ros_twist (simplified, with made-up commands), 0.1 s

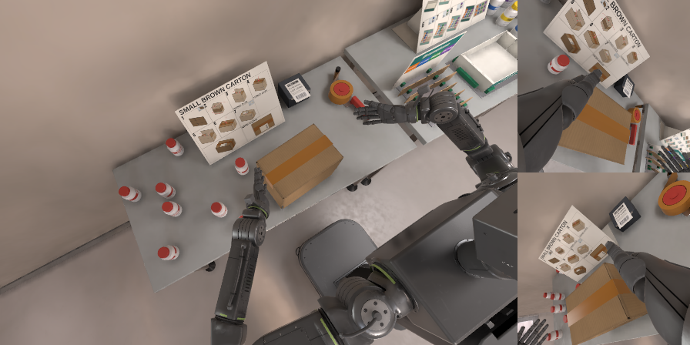R 438 -148 351, 14 98 -11, 75 -18 -63, 23, tips 47 87 62, 22 118 85, 3 129 86, -15 122 82, -33 101 74. L 439 185 350, 13 -99 -11, -76 -17 63, 25, tips 46 -87 62, 22 -120 82, 4 -129 86, -15 -122 82, -34 -103 71. Base. Camera 248 310 1061, 31 -11 -95, -53 -84 -8

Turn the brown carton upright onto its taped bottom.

right_twist: {linear: {x: -0.005, y: 0.000, z: 0.002}, angular: {x: 0.00, y: 0.00, z: 0.00}}
right_gripper: {position: 0.023}
right_thumb: {thumb_x: 0.000, thumb_y: 0.000, thumb_z: 0.000}
right_index: {index_x: 0.000, index_y: 0.000, index_z: 0.000}
right_middle: {middle_x: 0.000, middle_y: 0.000, middle_z: 0.000}
right_ring: {ring_x: 0.000, ring_y: 0.000, ring_z: 0.000}
right_little: {little_x: 0.000, little_y: 0.000, little_z: 0.000}
left_twist: {linear: {x: -0.005, y: 0.002, z: 0.002}, angular: {x: 0.00, y: 0.00, z: 0.00}}
left_gripper: {position: 0.025}
left_thumb: {thumb_x: 0.000, thumb_y: 0.000, thumb_z: 0.000}
left_index: {index_x: 0.000, index_y: 0.000, index_z: 0.000}
left_middle: {middle_x: 0.000, middle_y: 0.000, middle_z: 0.000}
left_ring: {ring_x: 0.000, ring_y: 0.000, ring_z: 0.000}
left_little: {little_x: 0.000, little_y: 0.000, little_z: 0.000}
cmd_vel: {linear: {x: -0.108, y: 0.074}, angular: {z: 0.14}}
